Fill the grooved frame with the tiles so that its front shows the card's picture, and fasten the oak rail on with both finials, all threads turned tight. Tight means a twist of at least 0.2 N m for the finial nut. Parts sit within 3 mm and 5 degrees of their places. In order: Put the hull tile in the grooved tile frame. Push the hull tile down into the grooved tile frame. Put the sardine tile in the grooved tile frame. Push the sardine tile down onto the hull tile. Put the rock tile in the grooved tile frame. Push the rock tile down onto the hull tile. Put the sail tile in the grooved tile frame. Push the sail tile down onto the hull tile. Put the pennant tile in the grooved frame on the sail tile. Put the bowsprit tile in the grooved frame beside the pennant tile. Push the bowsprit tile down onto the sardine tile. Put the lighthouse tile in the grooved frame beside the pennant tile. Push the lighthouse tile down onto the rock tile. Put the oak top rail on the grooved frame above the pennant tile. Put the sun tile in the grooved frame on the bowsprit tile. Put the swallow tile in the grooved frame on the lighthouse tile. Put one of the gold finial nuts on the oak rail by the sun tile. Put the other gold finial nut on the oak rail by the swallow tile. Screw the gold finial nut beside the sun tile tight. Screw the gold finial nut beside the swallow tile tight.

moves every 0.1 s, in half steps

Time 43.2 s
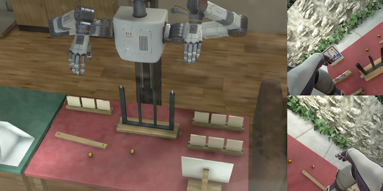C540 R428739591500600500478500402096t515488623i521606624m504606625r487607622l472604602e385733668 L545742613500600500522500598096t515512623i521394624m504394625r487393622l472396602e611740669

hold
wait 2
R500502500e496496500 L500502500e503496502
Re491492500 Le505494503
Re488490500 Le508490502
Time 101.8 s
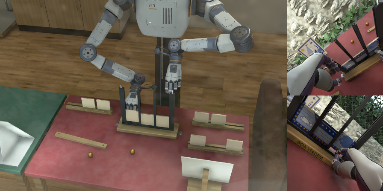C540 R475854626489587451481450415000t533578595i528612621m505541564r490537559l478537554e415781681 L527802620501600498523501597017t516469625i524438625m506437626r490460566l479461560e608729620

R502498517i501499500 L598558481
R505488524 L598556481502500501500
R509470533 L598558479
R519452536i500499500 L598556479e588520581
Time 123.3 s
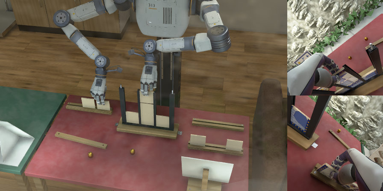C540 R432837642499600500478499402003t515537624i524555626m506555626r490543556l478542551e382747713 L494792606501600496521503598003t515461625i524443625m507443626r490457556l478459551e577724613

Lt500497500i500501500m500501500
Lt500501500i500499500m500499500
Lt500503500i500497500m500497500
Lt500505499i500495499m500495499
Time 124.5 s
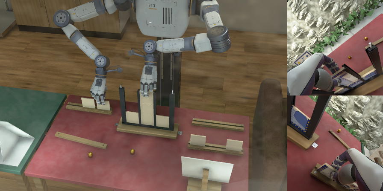C540 R432837642499600500478499402003t515537624i524555626m506555626r490543556l478542551e382748713 L494792606501600496521503598017t515469625i524437625m506437626r490459564l478461558e577724613

L505440498r500501501
L515424497r500501501
L544432490e557456509
L576456483502500501500r500500501e590468516
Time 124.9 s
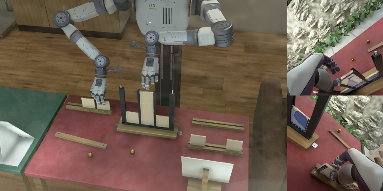C540 R432837642499600500478499402003t515537624i524555626m506555626r490543556l478542551e382748713 L497779605501600496521504598017t515469625i524437625m506437626r490460565l479461559e583717614

L600482476r500500501e613484524
L606492474e618498531
L609498473503502499500e619502541
L608498475e614504550
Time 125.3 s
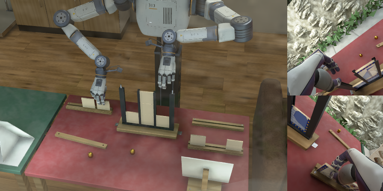C540 R432837642499600500478499402003t515537624i524555626m506555626r490543556l478542551e382747713 L518776600500600497521503598017t515469625i524437625m506437626r490460566l479461559e605715620

L607500477503500499500e610506557
L608500475503500499500e608506565
L602500477e596508567
L593498476502500501500e582508566
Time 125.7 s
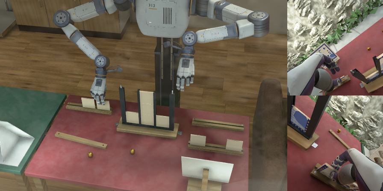C540 R432837642499600500478499402003t515537624i524555626m506555626r490543556l478542551e382748713 L539776596500600499522501598017t515469625i524437625m506437626r490460566l479461559e626716632

L569500483502500501500
L545500489
L522500494
hold
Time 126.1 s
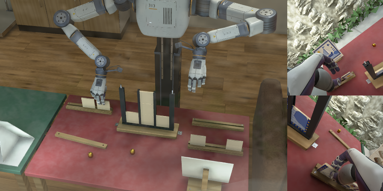C540 R433837642499600500478499402003t515537624i524555626m506555626r490543556l478542551e382748713 L549776593500600500522500598017t515469625i524437625m506437626r490460566l479461559e635718640

hold
hold
Lt504498500i500496501
Lt527486496i502478502m500488504r500501505l500500501
Lt546468484i503448493m500457504r498491534l499500517
